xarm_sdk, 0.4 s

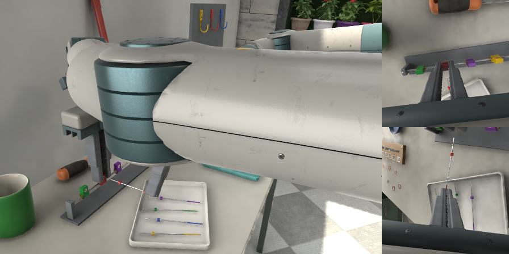R 609 -57 54, 9 64 -76, -5 -76 -65, 1. L 739 -65 58, -1 0 -100, -15 -99 0, 14. Camera 401 396 426, 26 -87 -41, -95 -30 5
right.set_servo_cartesian([609.1, -57.3, 54.4, -139.4, -2.3, -5.7])
right.set_gripper_position(4)
left.set_servo_cartesian([739.1, -65.3, 57.7, 179.9, 0.3, -8.4])
left.set_gripper_position(92)

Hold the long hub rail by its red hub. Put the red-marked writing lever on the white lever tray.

right.set_servo_cartesian([573.6, -96.3, 54.6, -156.9, -3.0, 3.9])
right.set_gripper_position(2)
left.set_servo_cartesian([739.1, -65.3, 57.5, 179.8, 0.3, -8.5])
left.set_gripper_position(3)
